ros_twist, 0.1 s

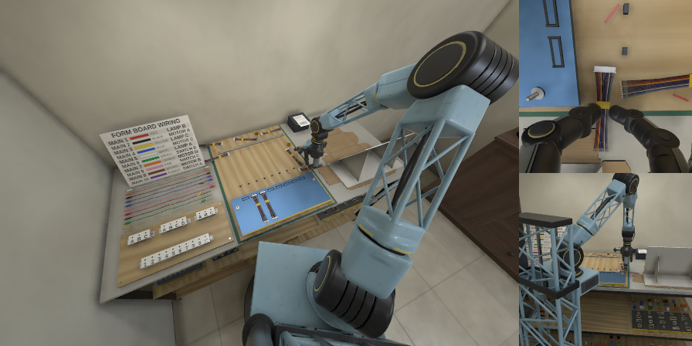R 681 1 46, -2 -1 -100, 91 42 -2, 8, tips 0 -17 176, 30 125 157, 0 14 178, -30 125 157. Base. Head 7 54. Camera 13 212 827, 59 7 -81, 12 -99 0

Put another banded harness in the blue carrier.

twist: {linear: {x: -0.001, y: -0.003, z: -0.055}, angular: {x: 0.00, y: 0.00, z: 0.00}}
gripper: {position: 0.008}
thumb: {thumb_x: 0.000, thumb_y: 0.000, thumb_z: 0.000}
index: {index_x: 0.000, index_y: 0.000, index_z: 0.000}
middle: {middle_x: 0.000, middle_y: 0.000, middle_z: 0.000}
ring: {ring_x: 0.000, ring_y: 0.000, ring_z: 0.000}
cmd_vel: {linear: {x: 0.000, y: 0.000}, angular: {z: 0.00}}
head: {pan: 0.00, tilt: 0.00}
